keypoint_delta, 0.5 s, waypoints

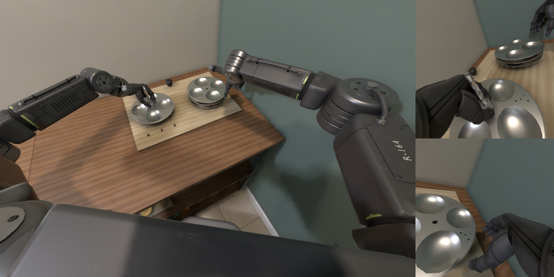R 93 423 528, -15 99 8, 47 0 88, 60, tips 13 4 105, 18 76 106, 3 76 105, -10 76 102, -23 77 91. L -239 444 471, 33 94 -9, -28 0 -96, 13, tips 13 -25 104, 20 -50 104, 5 -52 105, -8 -36 47, -18 -35 43. Base. Camera 502, 0 83 55, 100 0 0

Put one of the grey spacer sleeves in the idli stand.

R500500501498501495502501503t500500500i500501500m500499500r500500500l500500500 L495464501497499490503499511t500507500i500492500m500493500r500501500l500501501 B500500500
